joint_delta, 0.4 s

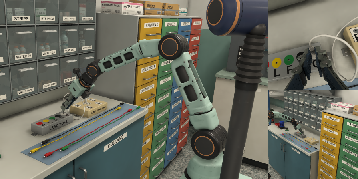R joints 2 25 10 93 -15 23 13, 715 56 966, 65 3 -76, 6 -100 2, 11. Torso joints 218. Base. Camera -214 887 1431, 52 -80 -29, -83 -56 6

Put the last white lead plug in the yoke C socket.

R491506491508492486509489 B500500500
